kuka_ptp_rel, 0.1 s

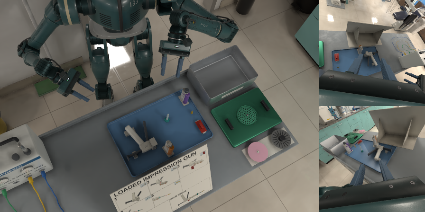R joints 14 43 2 127 -96 72 -24, 434 -178 227, 46 75 -47, 86 -52 2, 42. L joints 84 46 -46 125 68 -95 -116, 470 152 389, 73 -25 -64, -15 -97 21, 50. Torso joints 431. Base. Camera 1056 -73 1471, -38 13 -91, 18 98 7

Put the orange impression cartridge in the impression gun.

R: PTP_REL {A1 5.03, A2 -2.41, A3 -6.12, A4 -1.83, A5 -5.67, A6 2.25, A7 5.22}
L: PTP_REL {A1 0.17, A2 -1.43, A3 -1.73, A4 -2.57, A5 -1.15, A6 -1.31, A7 0.73}
